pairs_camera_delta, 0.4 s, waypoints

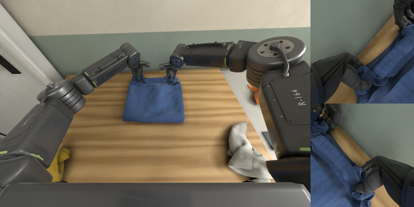R 83 -140 691, 2 72 70, -14 -69 71, 28, tips 13 14 105, 18 56 106, 4 53 106, -10 51 102, -23 57 92. L -89 -147 696, -1 72 70, -9 69 -72, 30, tips 12 -14 105, 18 -59 105, 3 -54 105, -11 -50 103, -23 -48 92. Base. Head 0 54. Camera 638, 0 -58 -82

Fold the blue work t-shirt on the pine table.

R: position x=+1 y=+6 z=+2 rotation rx=-1.7 ry=+0.1 rz=+0.0 grip=-23 thumb thumb_x=-1 thumb_y=+8 thumb_z=+0 index index_x=+0 index_y=-9 index_z=+0 middle middle_x=+0 middle_y=-9 middle_z=+0 ring ring_x=+0 ring_y=-9 ring_z=+0 little little_x=+0 little_y=-8 little_z=+0 | L: position x=-1 y=+5 z=+1 rotation rx=-1.9 ry=-0.4 rz=+0.2 grip=-19 thumb thumb_x=+0 thumb_y=-3 thumb_z=+0 index index_x=+0 index_y=+6 index_z=+0 middle middle_x=+0 middle_y=+8 middle_z=-1 ring ring_x=+0 ring_y=+9 ring_z=-1 little little_x=+0 little_y=+8 little_z=+0 | head pan=+0.1 tilt=+0.0
